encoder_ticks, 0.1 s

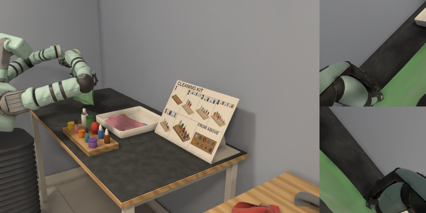R joints 111 57 -58 108 112 -118 112, 570 -92 997, 0 -1 -100, 100 0 0, 0, tips 9 40 102, 19 44 105, 4 53 104. L joints 112 60 -59 109 111 -116 110, 569 107 997, 0 0 -100, -100 0 0, 0, tips 15 -37 104, 18 -48 105, 3 -41 105. Torso joints 108. Base. Camera -272 -1701 1461, 61 72 -32, 76 -65 0
3316,2702,1386,3273,3317,705,3319,0,9,40,102,19,44,105,4,53,104,3320,2730,1375,3287,3312,733,3302,0,15,-37,104,18,-48,105,3,-41,105,108,0,0,2048

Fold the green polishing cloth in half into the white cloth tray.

3316,2701,1385,3273,3317,704,3319,0,14,47,100,17,34,101,4,52,104,3319,2733,1376,3289,3312,733,3301,1,14,-47,99,17,-41,102,4,-39,103,108,-4,-59,2035
